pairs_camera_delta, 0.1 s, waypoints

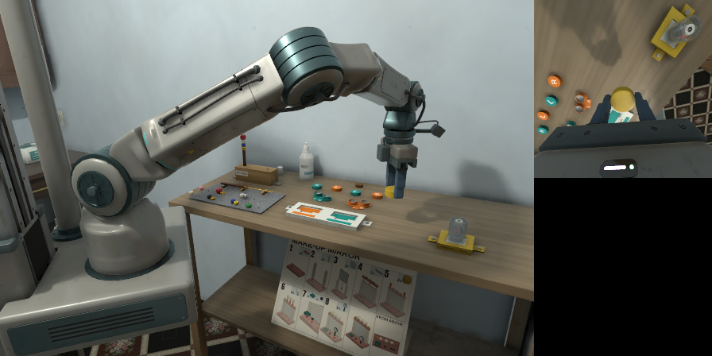R 313 28 877, 4 94 34, 5 34 -94, 42. Base. Camera 432, -5 -94 -34

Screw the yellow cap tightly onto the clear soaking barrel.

position x=+89 y=+21 z=-88 rotation rx=-0.2 ry=+0.9 rz=+0.0 grip=-10 | base forward=+0 left=+0 turn_left=+0.0
